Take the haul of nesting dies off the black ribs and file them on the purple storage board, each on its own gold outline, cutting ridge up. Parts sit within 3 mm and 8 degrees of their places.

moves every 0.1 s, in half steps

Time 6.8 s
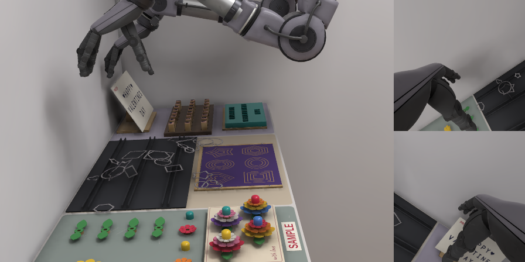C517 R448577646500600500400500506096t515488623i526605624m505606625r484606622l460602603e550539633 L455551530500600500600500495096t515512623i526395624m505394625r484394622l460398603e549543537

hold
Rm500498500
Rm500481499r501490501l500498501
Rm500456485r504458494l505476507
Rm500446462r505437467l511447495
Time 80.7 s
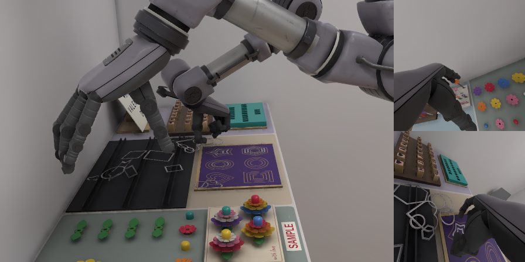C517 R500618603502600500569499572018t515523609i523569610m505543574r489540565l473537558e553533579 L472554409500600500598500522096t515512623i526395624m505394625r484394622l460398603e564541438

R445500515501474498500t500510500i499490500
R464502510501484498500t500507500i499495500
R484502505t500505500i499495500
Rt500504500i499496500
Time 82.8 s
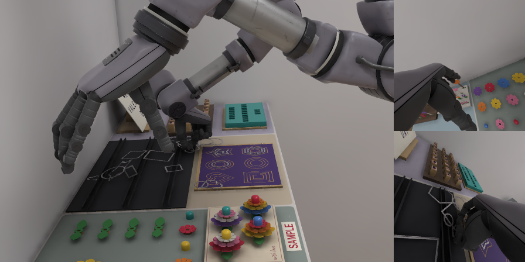C517 R489624607503600501559498580000t516540608i521553610m505543574r489540566l473538560e543536577 L472554409500600500598500522096t515512623i526395624m505394625r484394622l460398603e564541438

Rt500499500i500499500
Rt501502498i500497497m500500498r500500499l500500499
Rt501504498i500496497m500500497r500500497l500500497
Rt501505498i500495498m500500497
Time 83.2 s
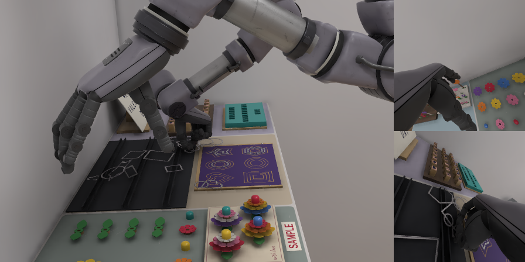C517 R489624607503600501559498580000t516539608i521552609m505543573r489540565l473538558e543536577 L472554409500600500598500522096t515512623i526395624m505394625r484394622l460398603e564541438

Rm500500497r500500497l500500497
Rm500500497r500500497
R500492500m500500497l500500498
R500482500m500500497r500500497l500500498
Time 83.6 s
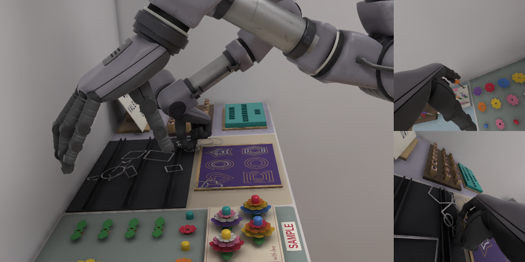C517 R489623607503600501559498580000t515539609i521551610m505543569r489540561l473538555e543536578 L472554409500600500598500522096t515512623i526395624m505394625r484394622l460398603e564541438

R502468499
R511458499498500499500m500500497r500501498l500501498
R537454497491502495500
R566456491486504491500
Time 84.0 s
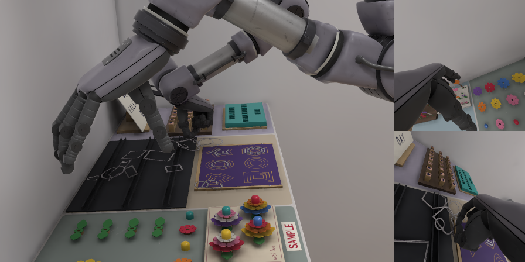C517 R492615607504600498560499580000t515539609i521551610m505544565r488541558l473538553e549533583 L472554409500600500598500522096t515512623i526395624m505394625r484394622l460398603e564541438

R592470486482506490500m500501499r500501499l500501499
R607488485478506489500
R612506484478506489500
R605522484482506490500
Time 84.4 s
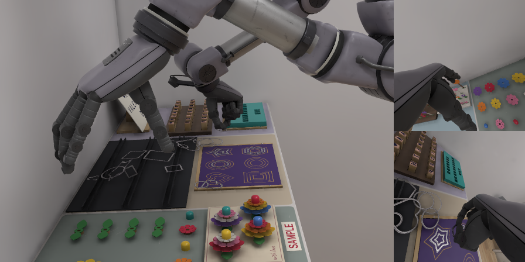C517 R514611603511598484563506577000t515539609i521551610m505544564r488542557l472539552e565523591 L472554409500600500598500522096t515512623i526395624m505394625r484394622l460398603e564541438

R588532485487504494500
R569536488491502495500
R544530493495502496500
R526522496497502497500
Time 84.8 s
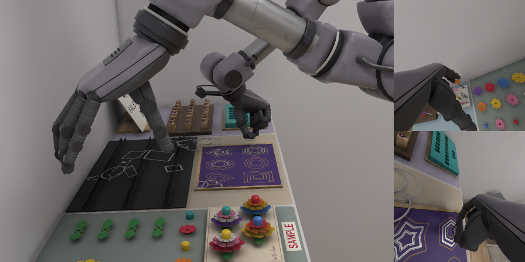C517 R530618600515596476566509575000t515539609i521551610m505544564r488542557l472539552e572521589 L472554409500600500598500522096t515512623i526395624m505394625r484394622l460398603e564541438

R511510499
hold
hold
R500506500506498500500
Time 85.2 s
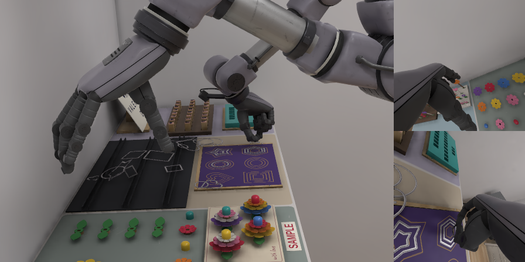C517 R532620600515596476566509575000t515539609i521551610m505544564r488542557l472539552e572521589 L472554409500600500598500522096t515512623i526395624m505394625r484394622l460398603e564541438

R498510499513496498500
R499514498511498497500
R498516499509498499500
R500514500
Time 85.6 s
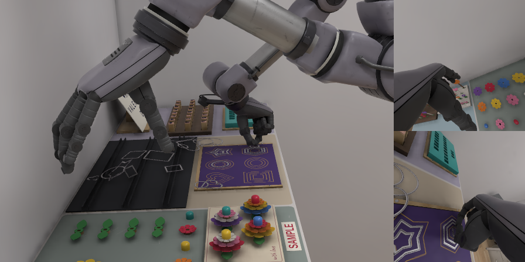C517 R531623600517597484564502577000t515539609i521551610m505544564r488542557l472539552e571525583 L472554409500600500598500522096t515512623i526395624m505394625r484394622l460398603e564541438

R501510498t501504498i500497497
R500506500t500501499i500499499
Rt500499500i500501500
hold
